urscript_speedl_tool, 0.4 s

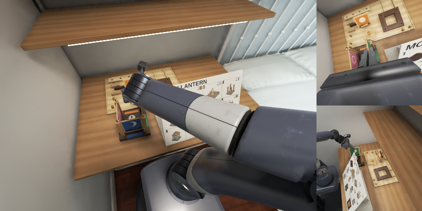R -79 409 365, -16 77 62, 97 0 25, 3. Base. Camera 655, 0 80 60, 100 0 0

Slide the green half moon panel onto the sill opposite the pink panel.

speedl(in_tool([-0.022, 0.000, 0.039, 0.00, -0.05, 0.00]), a=5)
rq_move(255)
set_base([0.000, 0.000, 0.000])
